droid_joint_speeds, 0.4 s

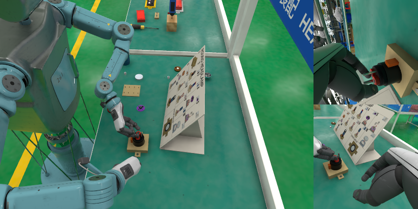R joints 41 82 -37 96 124 -64 -24, 422 -364 183, -27 40 -88, 83 56 0, 12, tips 16 28 124, 15 66 125, 6 43 74. L joints 81 1 -110 102 5 -58 27, 440 -149 86, 77 -2 -64, 1 100 -1, 10, tips 16 -29 124, 16 -62 126, 7 -45 63. Torso joints 303. Base. Camera 533 -727 904, -1 67 -75, 100 4 1

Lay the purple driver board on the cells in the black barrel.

[0.00, 0.00, 0.00, 0.00, 0.00, 0.00, 0.00, 0.88, 0.000, 0.000, 0.000, 0.000, 0.000, 0.000, 0.000, 0.000, 0.000, 0.05, 0.01, 0.03, 0.05, 0.06, -0.03, -0.02, 0.88, 0.000, 0.000, 0.000, -0.001, -0.004, 0.000, 0.000, 0.001, 0.017, 0.000, 0.000, 0.000, 0.000]
